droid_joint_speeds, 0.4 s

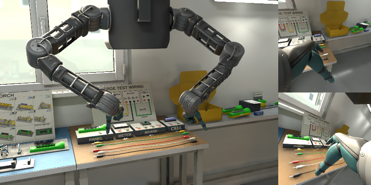R joints 46 52 -94 101 -67 79 75, 197 -192 176, -42 3 -91, -75 56 36, 72, tips 15 -12 123, 15 106 124, 6 43 75, -10 40 66. L joints 51 33 -104 94 -100 99 81, 252 235 135, -1 53 -85, 100 1 -1, 72, tips 15 12 123, 15 -106 124, 6 -43 75, -10 -40 66. Torso joints 532. Base. Camera 1320 -423 543, -93 30 -19, 31 95 -2

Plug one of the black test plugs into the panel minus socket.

[0.11, -0.40, -0.20, -0.17, -0.73, 0.44, 0.18, 0.26, 0.000, 0.000, 0.000, 0.000, 0.000, 0.000, 0.000, 0.000, 0.000, 0.000, 0.000, 0.000, 0.00, 0.00, 0.00, -0.01, 0.00, 0.00, 0.00, 0.26, 0.000, 0.000, 0.000, 0.000, 0.000, 0.000, 0.000, 0.000, 0.000, 0.000, 0.000, 0.000, 0.002, 0.000, 0.000, 0.000]
